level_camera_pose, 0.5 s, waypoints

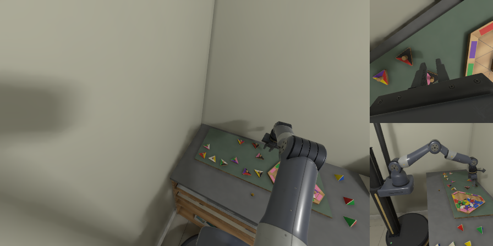R 564 698 534, 14 98 15, 75 -1 -66, 24. Base. Camera 768, 0 66 75, 100 0 0
R641674384514598515575499434024 B500500500

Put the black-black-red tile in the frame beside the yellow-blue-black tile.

R633677401516596525585500447023
